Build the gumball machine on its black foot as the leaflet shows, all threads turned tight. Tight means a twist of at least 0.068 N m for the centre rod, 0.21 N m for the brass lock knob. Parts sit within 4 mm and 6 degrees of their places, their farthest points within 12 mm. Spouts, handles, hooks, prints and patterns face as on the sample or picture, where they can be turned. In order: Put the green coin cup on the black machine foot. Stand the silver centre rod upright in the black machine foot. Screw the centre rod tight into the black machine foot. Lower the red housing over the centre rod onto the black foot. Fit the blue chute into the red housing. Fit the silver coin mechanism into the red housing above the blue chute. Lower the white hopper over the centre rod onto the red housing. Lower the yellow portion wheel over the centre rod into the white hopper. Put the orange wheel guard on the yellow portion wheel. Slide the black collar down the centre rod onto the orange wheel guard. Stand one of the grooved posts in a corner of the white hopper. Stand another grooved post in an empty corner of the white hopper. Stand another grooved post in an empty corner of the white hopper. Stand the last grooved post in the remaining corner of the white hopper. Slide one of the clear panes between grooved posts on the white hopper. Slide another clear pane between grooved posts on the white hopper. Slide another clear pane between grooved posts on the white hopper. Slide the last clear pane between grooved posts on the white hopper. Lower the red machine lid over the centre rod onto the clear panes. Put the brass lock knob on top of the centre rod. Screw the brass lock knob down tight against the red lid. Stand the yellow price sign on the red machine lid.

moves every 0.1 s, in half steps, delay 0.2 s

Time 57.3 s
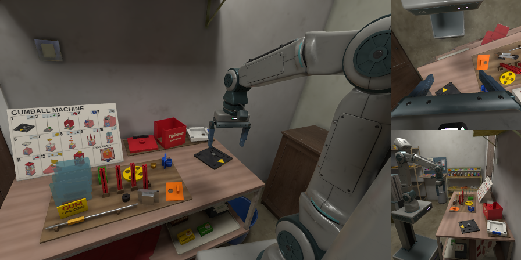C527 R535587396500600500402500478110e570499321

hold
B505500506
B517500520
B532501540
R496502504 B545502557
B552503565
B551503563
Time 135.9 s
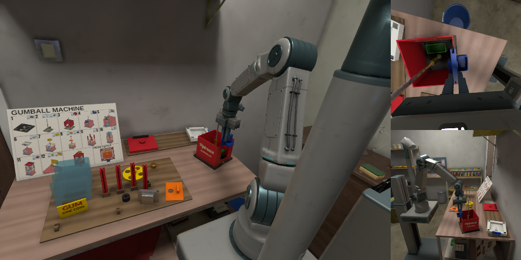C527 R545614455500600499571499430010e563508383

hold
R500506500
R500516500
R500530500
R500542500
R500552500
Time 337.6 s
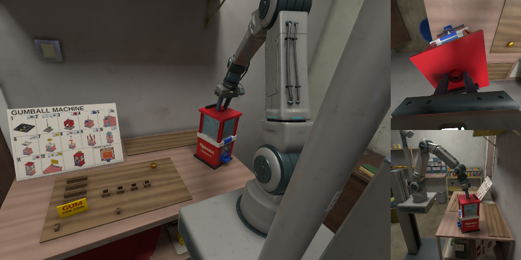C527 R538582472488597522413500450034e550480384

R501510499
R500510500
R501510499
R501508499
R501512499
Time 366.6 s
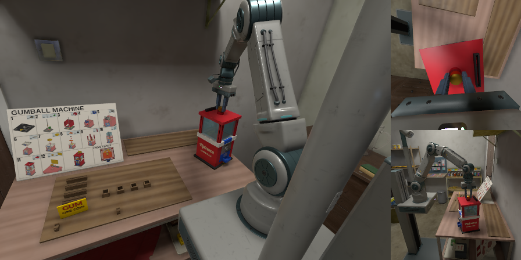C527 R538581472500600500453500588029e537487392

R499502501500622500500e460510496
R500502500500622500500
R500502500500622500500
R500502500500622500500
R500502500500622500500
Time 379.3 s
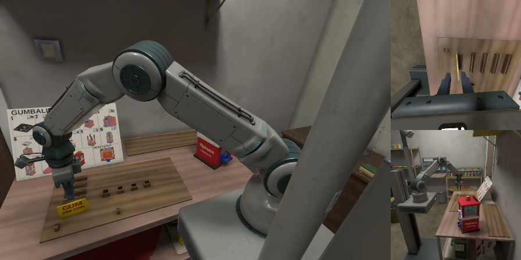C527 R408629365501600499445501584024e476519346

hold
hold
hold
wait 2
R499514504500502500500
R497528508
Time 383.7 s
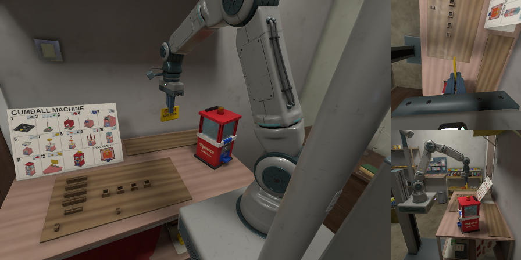C527 R485572439500600499436501577002e528480371

R597474592500496500500
R597482595500496500500
R599490597501494501500
R597500595
R590510585501496499500
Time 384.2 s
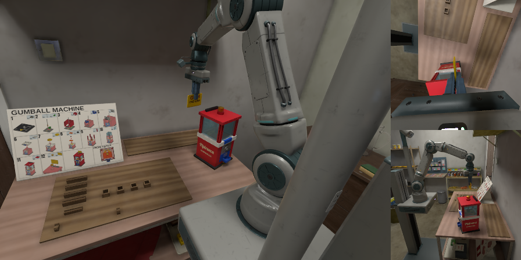C527 R509565463500600499433501574002e533483383

R576522573501496499500
R550528549
R526530525
R508520509
hold
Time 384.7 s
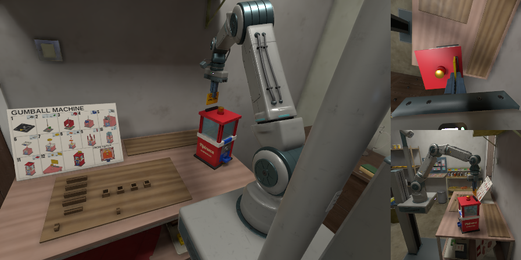C527 R528569481500600500430500572002e536490396

hold
hold
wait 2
R499500499
hold
hold
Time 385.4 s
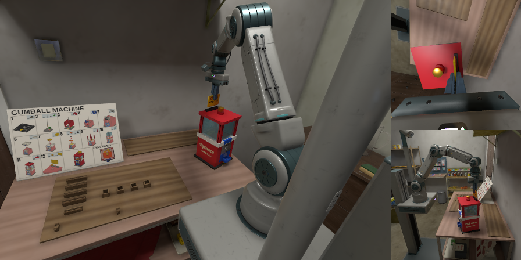C527 R529571482500600500430500572002e535490397

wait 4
R500500500
R499504501
R499506504
R499506504
R500508503
R500510500
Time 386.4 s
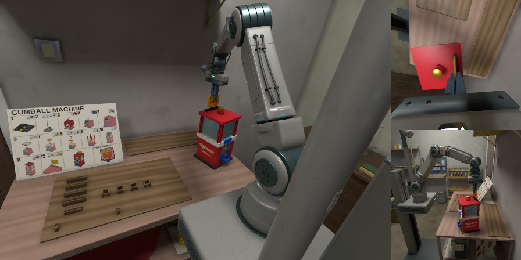C527 R528572482500600500430500572002e535491397

R500512500
R499510501
R500510500
R500512500
R500514500
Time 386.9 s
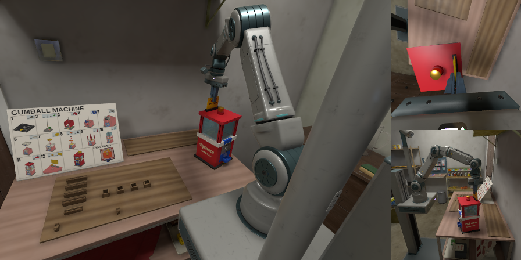C527 R528574482500600500430500572002e535491398

R500516500
R500520500
R500500500
hold
R500496500
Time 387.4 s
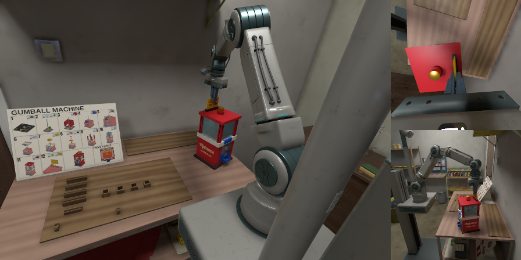C527 R528575482500600501430500572002e535492398

hold
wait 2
R500498500
R500502500
R500508500
R500512500
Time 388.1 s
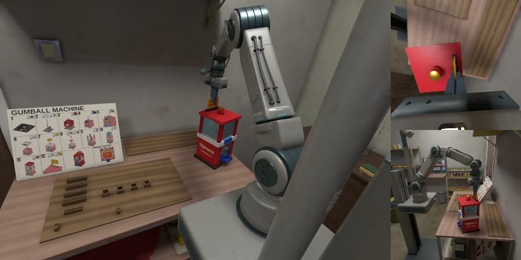C527 R528575482501600500430500572002e535492398

R500518500
R500522500
R500526500
R500530500
R500532500
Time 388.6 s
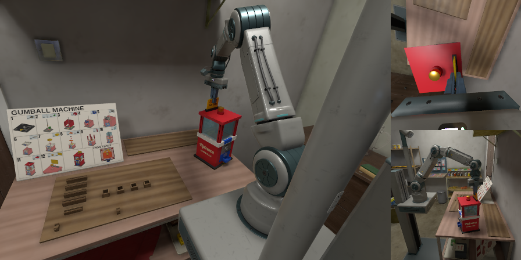C527 R528576482500600501430499572002e535492398

R500532500
R500502503500500500500
R499502501
hold
hold
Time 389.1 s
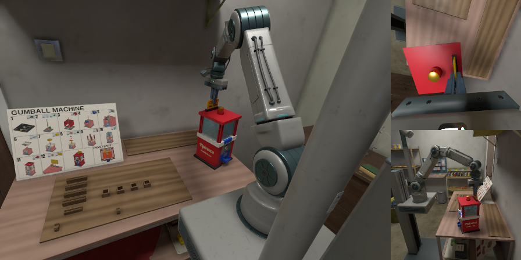C527 R528577482500600500430500572002e535492398

R500502500500500500500
hold
R500502500500500500521
hold
hold
hold
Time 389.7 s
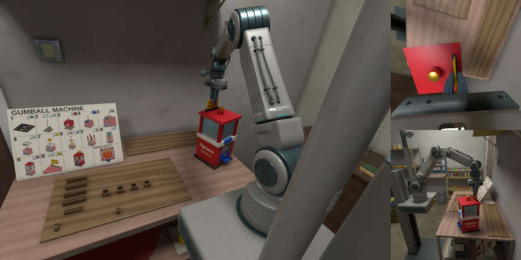C527 R528577482500600500430500572023e535492398

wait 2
R500480500
R500458497
R503436492
R505428479
R512428449
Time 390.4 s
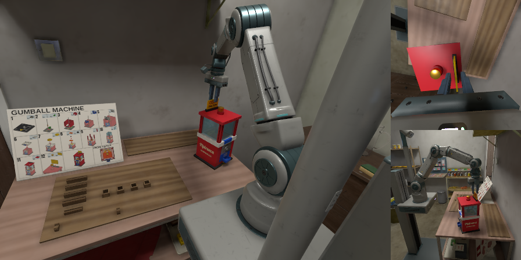C527 R528570482500600501430500572023e536490396

R520436417
R526452400
R524468401
R521482424
R514488448
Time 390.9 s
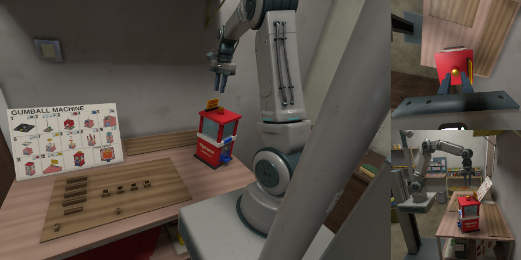C527 R533556462500600501430499572023e543478377

R506494475
hold
hold
hold
hold
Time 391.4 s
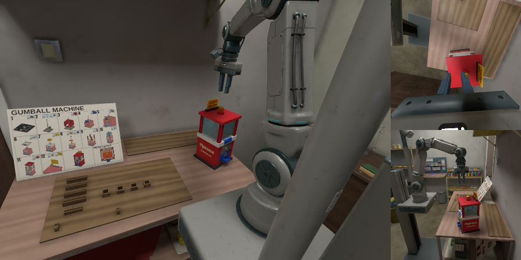C527 R535554456500600501430500572023e546475370

hold
hold
hold
hold
hold
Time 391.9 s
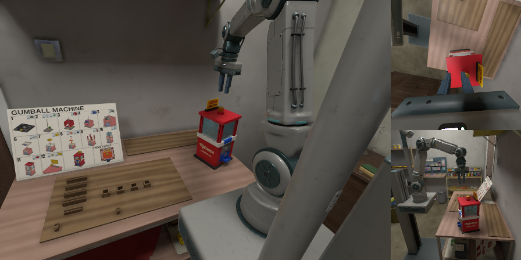C527 R535554456500600500430500572023e546475370

hold
hold
hold
hold
hold
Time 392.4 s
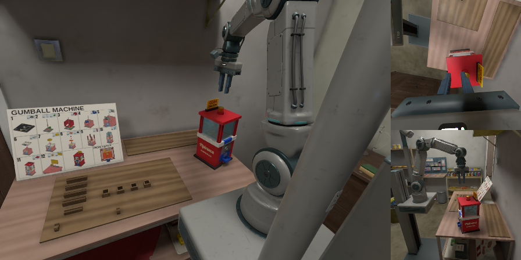C527 R535554456500600500430500572023e546475370

done
